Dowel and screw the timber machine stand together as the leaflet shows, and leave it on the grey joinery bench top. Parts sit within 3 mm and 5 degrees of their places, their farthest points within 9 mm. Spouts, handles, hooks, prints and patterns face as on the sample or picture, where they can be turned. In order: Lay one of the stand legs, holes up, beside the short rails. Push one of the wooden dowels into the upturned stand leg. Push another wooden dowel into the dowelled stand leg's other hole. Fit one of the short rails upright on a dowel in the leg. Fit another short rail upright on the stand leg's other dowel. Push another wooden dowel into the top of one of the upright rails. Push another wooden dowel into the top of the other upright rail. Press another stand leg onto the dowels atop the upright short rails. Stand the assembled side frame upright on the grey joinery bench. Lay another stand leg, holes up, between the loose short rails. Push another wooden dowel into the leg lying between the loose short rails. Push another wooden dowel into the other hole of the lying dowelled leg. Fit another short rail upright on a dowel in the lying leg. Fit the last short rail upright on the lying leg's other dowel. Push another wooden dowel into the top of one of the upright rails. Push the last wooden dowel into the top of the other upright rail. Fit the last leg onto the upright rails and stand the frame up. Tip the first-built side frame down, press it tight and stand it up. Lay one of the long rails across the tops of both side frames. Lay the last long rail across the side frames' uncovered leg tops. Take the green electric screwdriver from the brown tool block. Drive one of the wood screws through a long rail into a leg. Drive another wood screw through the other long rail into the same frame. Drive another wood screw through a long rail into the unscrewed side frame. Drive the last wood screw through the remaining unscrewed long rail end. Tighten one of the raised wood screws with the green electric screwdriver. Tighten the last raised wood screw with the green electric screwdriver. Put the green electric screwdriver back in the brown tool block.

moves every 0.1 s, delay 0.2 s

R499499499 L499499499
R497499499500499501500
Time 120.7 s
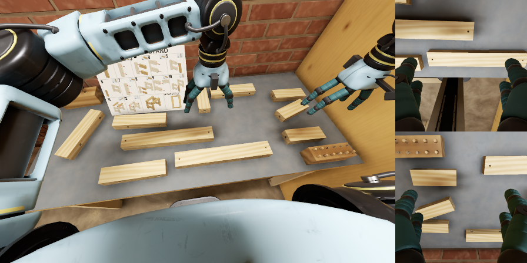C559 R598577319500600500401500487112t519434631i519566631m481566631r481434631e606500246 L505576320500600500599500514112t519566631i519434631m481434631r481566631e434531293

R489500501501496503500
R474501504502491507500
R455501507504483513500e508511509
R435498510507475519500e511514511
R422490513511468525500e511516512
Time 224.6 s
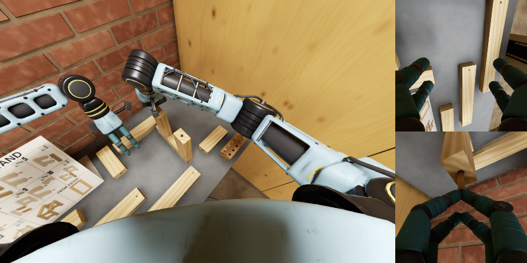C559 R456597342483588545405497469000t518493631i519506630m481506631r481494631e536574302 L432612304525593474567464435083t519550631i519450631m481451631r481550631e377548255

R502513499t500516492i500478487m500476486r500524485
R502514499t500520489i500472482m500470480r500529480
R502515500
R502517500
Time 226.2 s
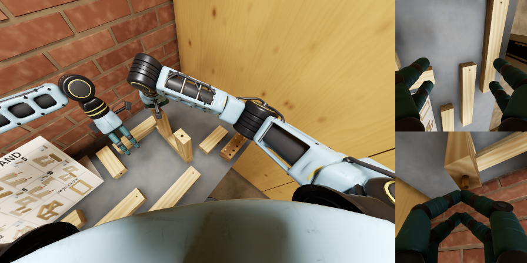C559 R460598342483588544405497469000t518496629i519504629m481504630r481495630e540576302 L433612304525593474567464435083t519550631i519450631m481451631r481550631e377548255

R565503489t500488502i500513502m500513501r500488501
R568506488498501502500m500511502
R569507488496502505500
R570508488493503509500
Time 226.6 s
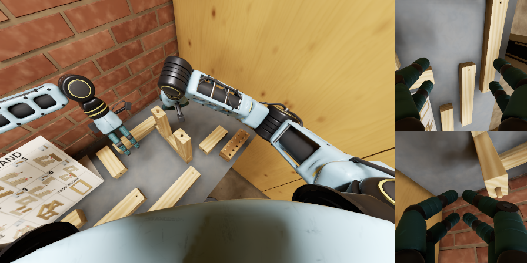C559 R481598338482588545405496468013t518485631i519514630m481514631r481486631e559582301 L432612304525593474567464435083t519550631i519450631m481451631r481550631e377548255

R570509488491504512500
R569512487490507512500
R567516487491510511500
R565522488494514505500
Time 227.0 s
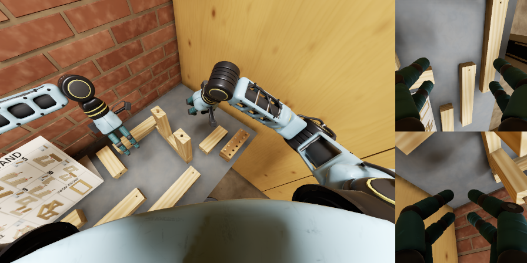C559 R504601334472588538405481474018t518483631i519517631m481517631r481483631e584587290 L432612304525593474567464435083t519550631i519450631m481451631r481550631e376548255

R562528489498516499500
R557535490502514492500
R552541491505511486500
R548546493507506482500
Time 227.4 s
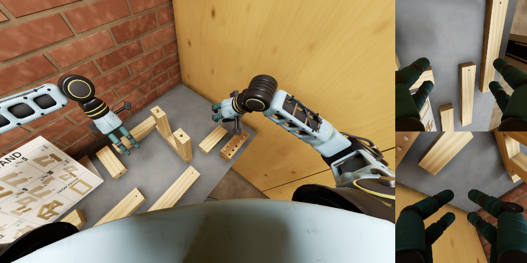C559 R526611331476589539403478491018t518483631i519517631m481517631r481483631e603584275 L432612304525593474567464435083t519550631i519450631m481451631r481550631e376548255

R545550495507502482500
R542552497504500487500
R538552497502500493500
R532545498
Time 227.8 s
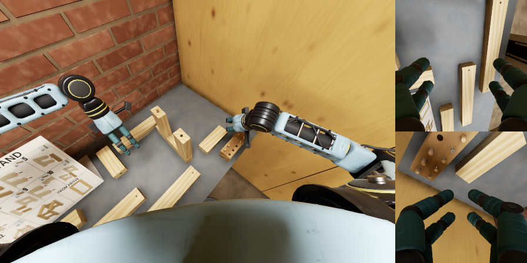C559 R542628329495588546400498495018t518483631i519517631m481517631r481483631e611580265 L432612304525593474567464435083t519550631i519450631m481451631r481550631e376548255

R524536498
R514521499
hold
hold
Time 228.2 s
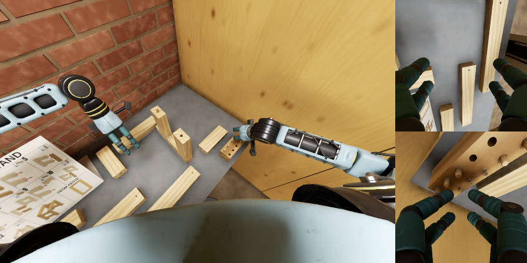C559 R551641329497588547400500495018t518483631i519517631m481517631r481483631e615577261 L432612304525593474567464435083t519550631i519450631m481451631r481550631e376548255

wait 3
R499499499
R498499499
hold
hold
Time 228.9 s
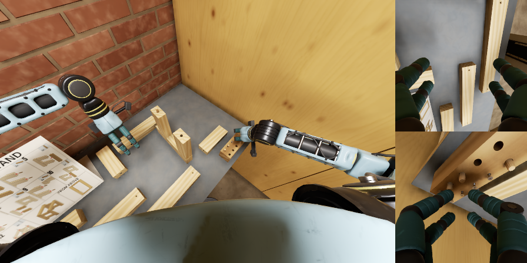C559 R552642329498588547400500495018t518483631i519517631m481517631r481483631e615577261 L432612304525593474567464435083t519550631i519450631m481451631r481550631e376548255

hold
R500505499
R500510499
R500514498
R500515498
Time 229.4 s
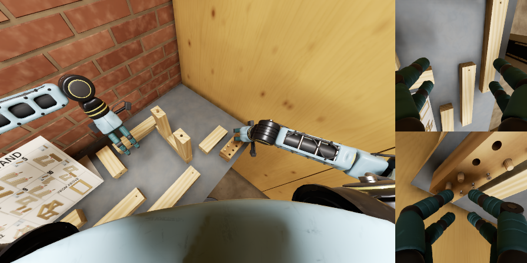C559 R551643329498588547400500495018t518483631i519517631m481517631r481483631e614578261 L432612304525593474567464435083t519550631i519450631m481451631r481550631e376548255

R501514499
R500513499
R500509499
hold
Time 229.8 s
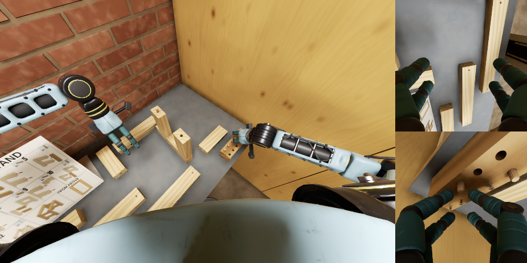C559 R551648329498588547400500495018t518483631i519517631m481517631r481483631e613580260 L432612304525593474567464435083t519550631i519450631m481451631r481550631e376548255

hold
Rt500505500i500496500m500495500r500505500
hold
Ri500495500m500495500r500505500
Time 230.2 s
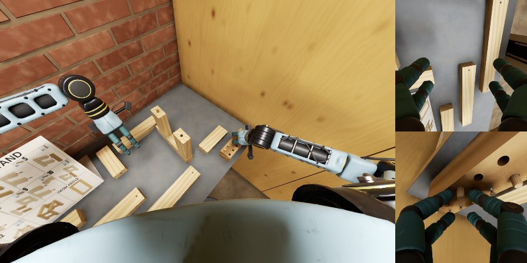C559 R551649329498588547400500495017t518483631i519517631m481516631r481484631e613581260 L432612304525593474567464435083t519550631i519450631m481451631r481550631e376548256

Rt500505500i500495500m500495500r500505500
Rt500505500i500495500m500495500r500505500
Rt500503500i500495500m500495500r500505500
Rt500499500i500495500m500495500r500505500
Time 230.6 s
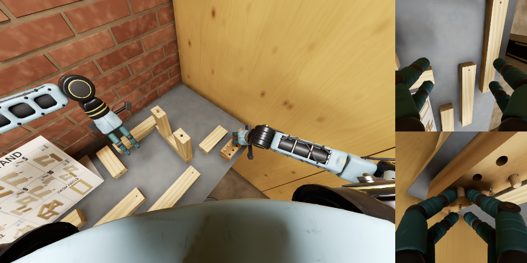C559 R551649329497588547400500495008t518489631i519513631m481510631r481490631e613580260 L432612304525593474567464435083t519550631i519450631m481451631r481550631e376548256

Rt500503498i500496498m500497498r500503498
Rt500507497i500491496m500493496r500507496
hold
hold
hold
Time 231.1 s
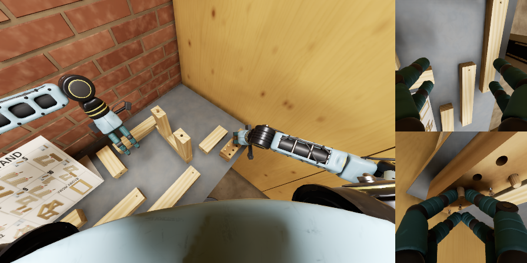C559 R551649329497588547400500495005t518490631i519511631m481506630r481494630e613580260 L432612304525593474567464435083t519550631i519450631m481451631r481550631e376548256

hold
hold
R501494499
R501485499
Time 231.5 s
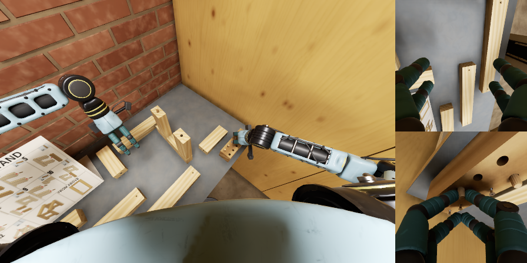C559 R551649329497588547400500495005t518490631i519512631m481506630r481494630e613580260 L432612304525593474567464435083t519550631i519450631m481451631r481550631e376548256

R501477500t500504499i500493498m500495498r500505498
R500472499t500503499i500495498m500498499r500502499
R497463499499498502500
R492455498498495505500
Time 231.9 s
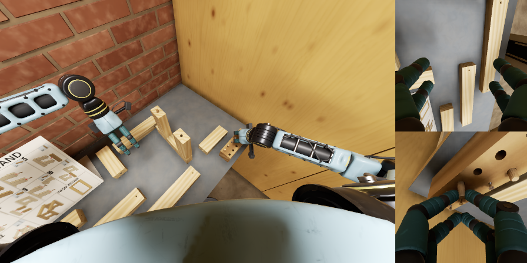C559 R551644329497588547400500495005t518490631i519512631m481506630r481494630e614577260 L432612304525593474567464435083t519550631i519450631m481451631r481550631e376548255

R482450498498492508500m500497499r500503499
R470449497497488509500
R459453497498486509500i500493497m500496498r500504498
R452457497498484508500t500505498m500495498r500505498
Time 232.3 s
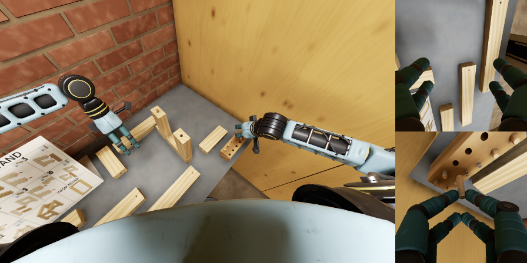C559 R547629328489589545401493489006t518490631i519512631m481507630r481493630e617571263 L432612304525593474567464435083t519550631i519450631m481451631r481550631e376548255

R448462497499482506500i500492497m500494497r500506497
R445465497500482503500
R443468495501482501500
R442470493502482500500m500495498r500505498
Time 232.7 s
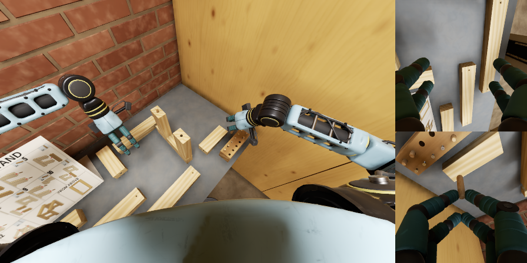C559 R531614327474588539406485470005t518490631i519512631m481506630r481494630e610578271 L432612304525593474567464435083t519550631i519450631m481451631r481550631e376548255

R441473491503482499500t500503499i500495498m500498499r500502499
R441475488503482498500
R442477484503482497500
R443478480503482497500m500497499r500503499
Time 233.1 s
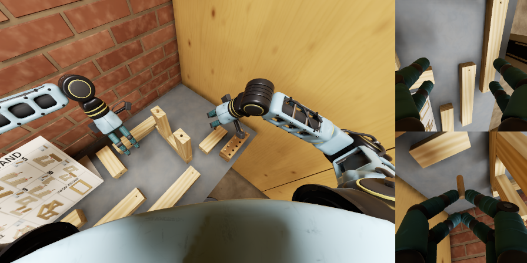C559 R510604325466588534414487450006t518490631i519512631m481506630r481493630e594584285 L432612304525593474567464435083t519550631i519450631m481451631r481550631e376548255

R445481476503483497500
R449485475503484498500
R460492477502487498500
R472498482502491499500
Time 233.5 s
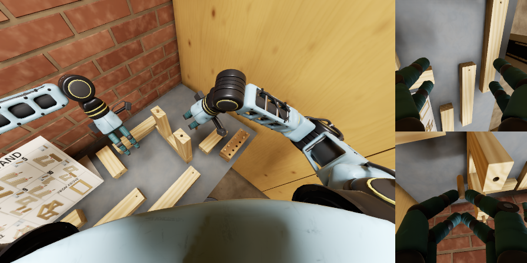C559 R490597318464588530426492433006t518490631i519512631m481507630r481493630e575584296 L432612304525593474567464435083t519550631i519450631m481451631r481550631e376548255

R485501489501495500500i500494498m500496498r500504498
Ri500495499m500497499r500503499
R500500498
Ri500495498
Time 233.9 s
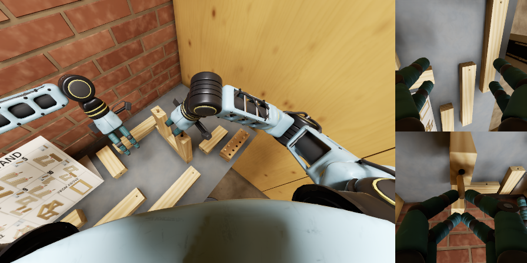C559 R481596313462588528433495426006t518490631i519512631m481507630r481493630e569584299 L432612304525593474567464435083t519550631i519450631m481451631r481550631e377548255

hold
hold
hold
R502500499
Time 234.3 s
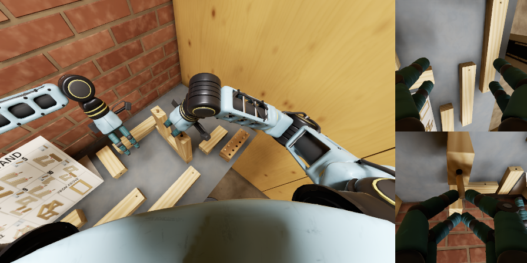C559 R480596313462588528434495425006t518490631i519512631m481507630r481493630e568584299 L432612304525593474567464435083t519550631i519450631m481451631r481550631e376548255

R503500499
hold
hold
hold
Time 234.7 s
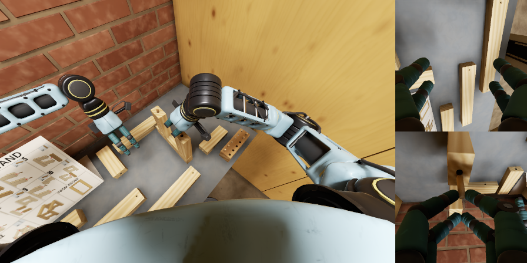C559 R480596313462588528434494425006t518490631i519512631m481507630r481493630e569584298 L432612304525593474567464435083t519550631i519450631m481451631r481550631e376548255

R501503499498500501500
R501506500497500502500
R502507500497500502500
R502507500498500501500
R501507499
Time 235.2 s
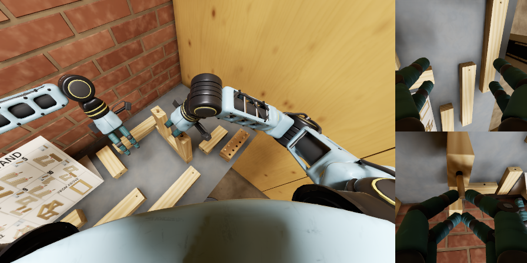C559 R481598313460588526434492426006t518490631i519512631m481507630r481493630e570585298 L432612304525593474567464435083t519550631i519450631m481451631r481550631e377548255

R501506499
R501504499
hold
hold
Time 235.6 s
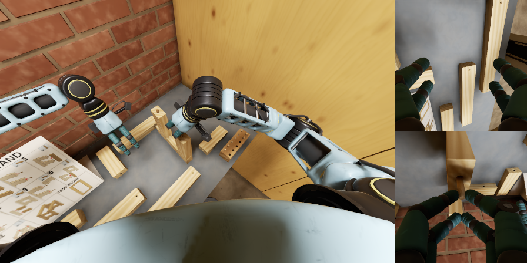C559 R481600313460588525434491426006t518490631i519512631m481507630r481493630e571586297 L432612304525593474567464435083t519550631i519450631m481451631r481550631e376548255

Ri500494498m500496498r500504498
Rt500504499i500493498m500495498r500505498
Ri500494498m500496498r500504498
Rt500501500i500498500m500499500r500501500
Rt500499500i500501500m500501500r500499500
Rt500496500i500503500m500504500r500496500
Rt500496500i500504500m500504500r500496500
Rm500504500r500496500
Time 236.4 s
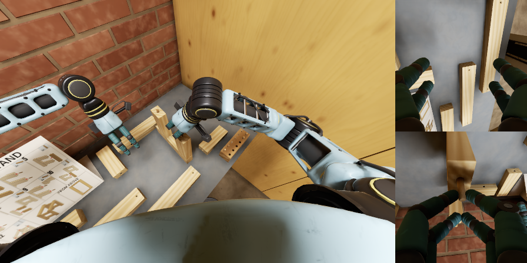C559 R481600313460588524434491426009t518489631i519514631m481508630r481492630e571586297 L432612304525593474567464435083t519550631i519450631m481451631r481550631e376548255

Rt500498500i500501500m500505501r500496501
Ri500499500r500496501
hold
Rm500502500
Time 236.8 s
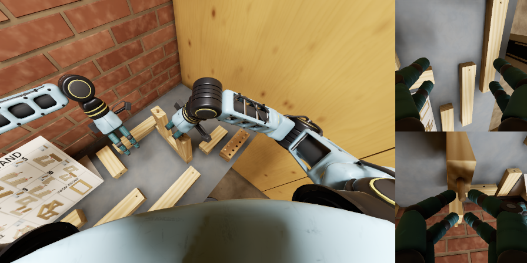C559 R481600313460588525434491426015t518485631i519516631m481513631r481488631e571586297 L432612304525593474567464435083t519550631i519450631m481451631r481550631e376548255

R501499499
R501494499r500499500
R501488498
R500484498
R500484498
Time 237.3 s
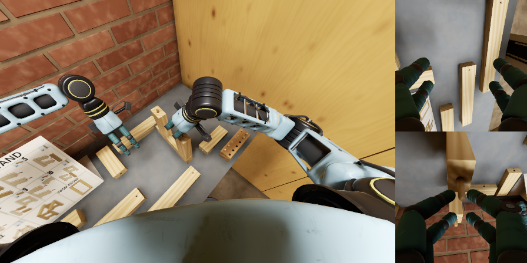C559 R481599313460588525434491426014t518485631i519515631m481515631r481486631e570585297 L432612304525593474567464435083t519550631i519450631m481451631r481550631e376548255

R500489499
hold
hold
Rt500505500i500495500m500495500r500505500
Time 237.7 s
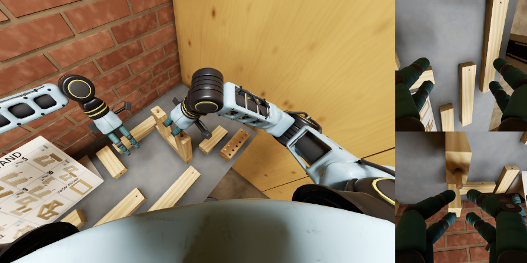C559 R480595313460588525434491426014t518485631i519515631m481515631r481485631e569584299 L432612304525593474567464435083t519550631i519450631m481451631r481550631e377548255

hold
Rt500505500i500495500r500505500
Rt500506500i500494500m500495500r500505500
Rt500505500i500495500m500495500r500505500
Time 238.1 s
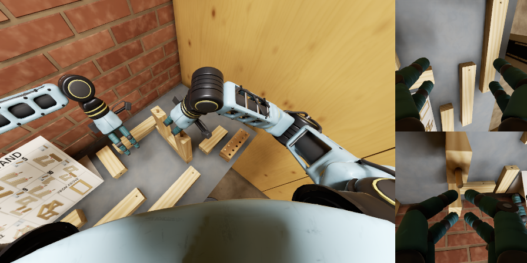C559 R480595313460588525434491426005t518490631i519511631m481511631r481489631e569584299 L432612304525593474567464435083t519550631i519450631m481451631r481550631e376548255

Rt501505500i500494500m500495500r500505500
Rt501503499i500496499m500497499r500503499
Rt500510495i500486493m500487494r500514493
R501500499t500505498i500493497m500494498r500507497
R501503499m500495498r500506498
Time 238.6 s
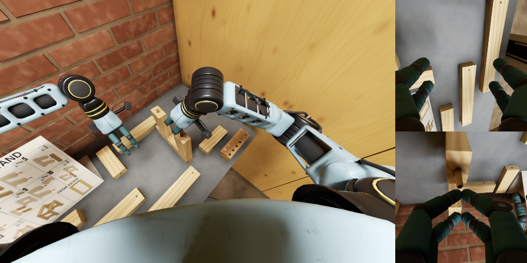C559 R480595313460588525434491426000t519495631i519506631m481506631r481494631e569584299 L432612304525593474567464435083t519550631i519450631m481451631r481550631e376548255

R501506499
R501508499t500504498i500494497r500505498
R502509499
R502509499
R501511499t500503499m500495498
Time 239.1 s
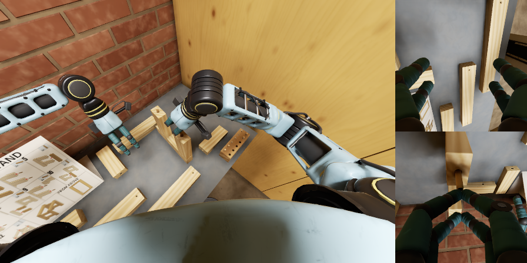C559 R480597313460588525434491426000t518495631i519507632m481507631r481494631e570585298 L432612304525593474567464435083t519550631i519450631m481451631r481550631e376548255

R501512498t501509495i500483491m500485492r500516491
R501513498t501516491i500472483m500474484r500526483
R501514499t501519489i500468479m500470480r500530480
R501515499
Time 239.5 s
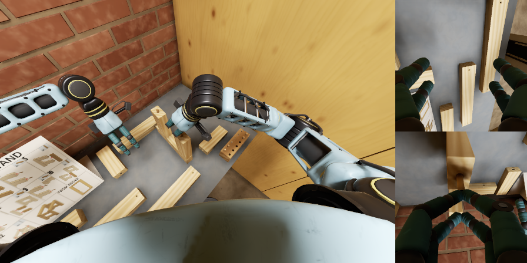C559 R481599313460588525434491426000t518496630i519507631m481506631r481495631e571586297 L432612304525593474567464435083t519550631i519450631m481451631r481550631e376548255

R501516499
R500517498
R500516498
hold
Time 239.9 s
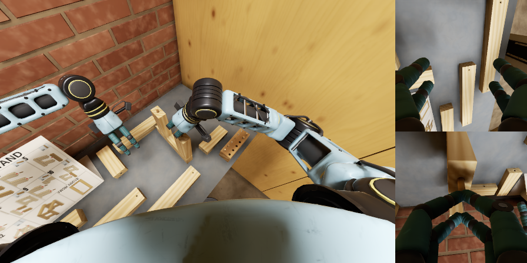C559 R480601313460588525434491426000t517497629i519507631m481505631r481495630e571586297 L432612304525593474567464435083t519550631i519450631m481451631r481550631e376549256

R501513499
hold
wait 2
R500515499
R500517499
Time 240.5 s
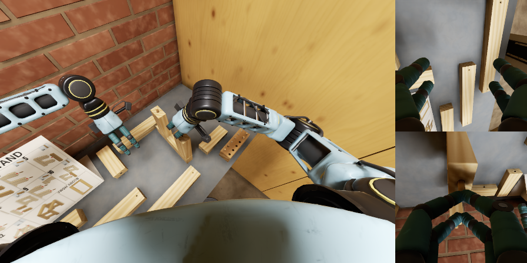C559 R480602314460588525434491426000t517497629i519506631m481505631r481495630e571586297 L432612304525593474567464435083t519550631i519450631m481451631r481550631e376549256

hold
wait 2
R500506498t502528481i500458464m500460464r500540464 L498507509501500501500t500497500i500505500m500505500r500495500
R500495498500499500500t502536469i500451443m500453444r500547443 L495514518502500502500t500490501i500515501m500515501r500485501
R500485498501496501500t502536467i500451441m500453442r500547441 L491524529504500504500t500495501i500507501m500507501r500492501
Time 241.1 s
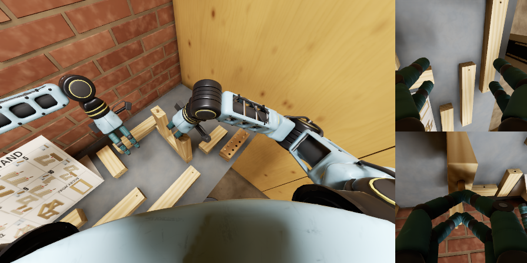C559 R480602314460588525434491426000t517497629i519507630m481505631r481495630e571587297 L432612304525593474567464435083t519550631i519450631m481451631r481550631e376549257

R500476498501491502500t501534471i500452447m500454448r500546448 L489529535506499506500t500501500i500497500m500497500r500503500
R500471495502486502500t500533472r500545448 L487533539508499508500
R499472494502481502500t500532473i500452448m500455449r500545449 L486535541509499508500
R497473496502479502500t500516490i500464473m500467474r500533474 L485536543509499508500
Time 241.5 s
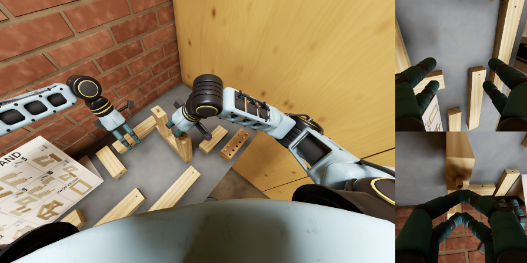C559 R480596312458588522439490422000t518498628i519507631m481505630r481496630e571584298 L429620314521595478569470434073t519546632i519456632m481456632r481544632e381551262

R496474500501478502500t501480506i500502500m500505501r500495501e495490507 L485537544509499508500e521511526
R496473504501478501500t501446504i500549502m500550502r500449502 L485538543509499508500e524513527
R497472507502479500500t500448503i500554501m500554501r500445501 L485538542509500509500e526514525
R498473507502481500500t500461497 L486539539509500508500e527518522
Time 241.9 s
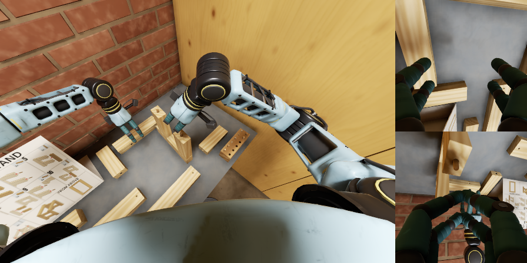C559 R479587312452587513460491409000t518490632i519506630m481507631r481494631e569580301 L423633330512598487571482432079t519548631i519452631m481452631r481548631e388556271

R499476505502484500500m500523496 L488539535509500508500e528520520
R500484502501490500500 L491536526508499506500e524519515
L494529516506499505500
Rr500498499 L497518508
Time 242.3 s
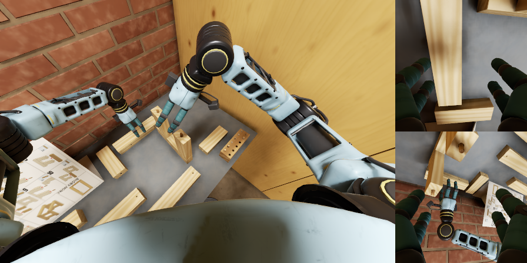C559 R478578314450587503481493402100t519441632i519558632m481558632r481443632e566575304 L418647343503600496573495432079t519548631i519452631m481452631r481548631e397562278

R501499499
hold
hold
hold
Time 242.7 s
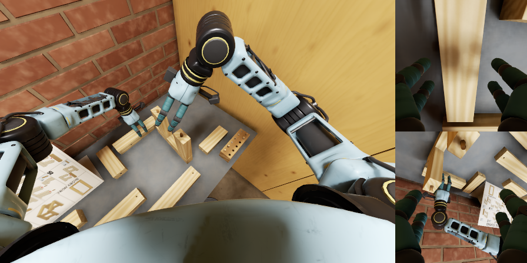C559 R478577314451587502483493402103t519440631i519559632m481560631r481440631e566574304 L417653347500600500573500432079t519548631i519452631m481452631r481548631e400565280

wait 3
L501499498
hold
L501499499
hold
hold
L500509499
L500519499t500495500i500505500m500505500r500495500
L500527498t500489500i500511500m500511500r500488500
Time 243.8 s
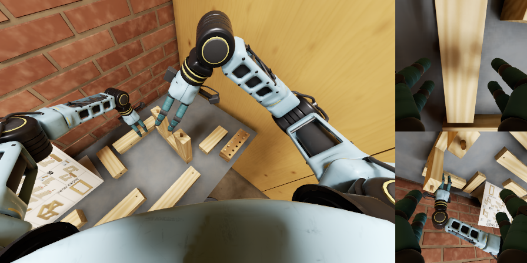C559 R478577314451587503483493402103t519440631i519559632m481560631r481440631e566574304 L417653347500600500573500432079t519548631i519452631m481452631r481548631e400565280

L501526499t500488500i500511500
L500518498t500499500i500505500m500505500r500495500
L501508499t500488498i500518497m500518497r500482497
Lt500470492i500544485m500544485r500457485
